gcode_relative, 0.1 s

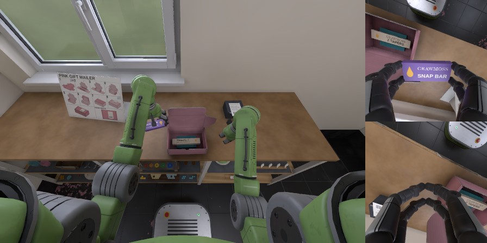R 465 -237 943, 20 0 -98, -43 90 -9, 0, tips 19 -8 146, 18 5 146, -18 5 146, -18 -8 146. L 503 143 1021, 7 2 -100, -29 96 0, 93, tips 19 56 147, 18 -53 146, -18 -53 147, -18 56 147. Base. Head 0 54. Camera 105 0 1599, 58 0 -81, 0 -100 0

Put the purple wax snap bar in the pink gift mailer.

T1 G91 G1 X0.0 Y0.0 Z0.0 A0.0 B0.0 C0.0 S0.2
T2 G91 G1 X-3.5 Y-23.1 Z-9.5 A0.0 B0.0 C-1.9 S78.4
